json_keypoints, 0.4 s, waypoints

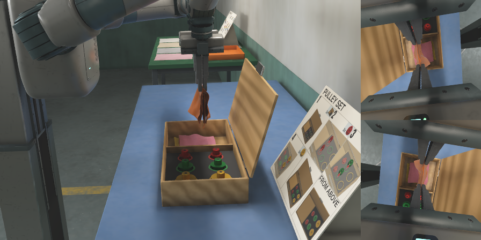R 456 62 1040, 0 14 -99, 100 2 0, 4. L 453 153 1039, 0 -14 -99, -100 -2 0, 4. Base. Camera 386 -1209 1379, 0 94 -33, 100 -1 -4
{"right": {"points": [456.3, 44.4, 1158.8, 444.1, 61.4, 1040.1, 468.1, 61.8, 1040.1]}, "left": {"points": [452.7, 170.0, 1158.1, 440.7, 153.2, 1039.3, 464.8, 153.7, 1039.3]}, "base": [0.0, 0.0, 0.000]}

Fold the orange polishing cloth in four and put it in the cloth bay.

{"right": {"points": [456.7, 46.9, 1158.6, 443.4, 63.7, 1039.8, 469.4, 64.1, 1039.8]}, "left": {"points": [453.0, 172.8, 1157.6, 439.9, 155.5, 1038.8, 466.3, 156.1, 1038.8]}, "base": [-0.2, 0.8, 0.000]}
